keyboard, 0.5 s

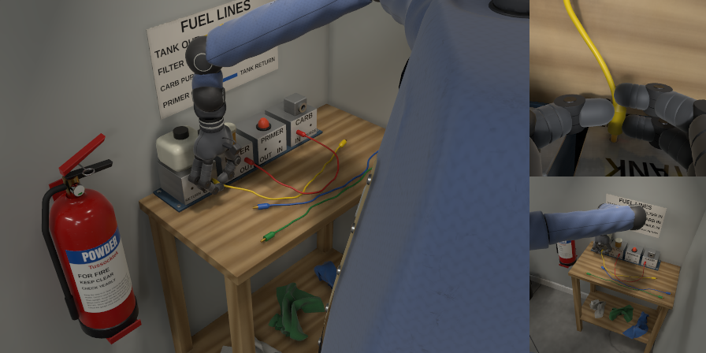R -154 873 1210, 0 100 1, -67 1 -74, 2, tips 0 -15 157, 15 6 161, -15 15 161. Base. Camera 919, -2 57 82, 100 4 0

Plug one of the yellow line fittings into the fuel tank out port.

> a2 f1 w3 x2 thumb 0 3 -1 index 0 -3 -2 middle 0 -2 -1
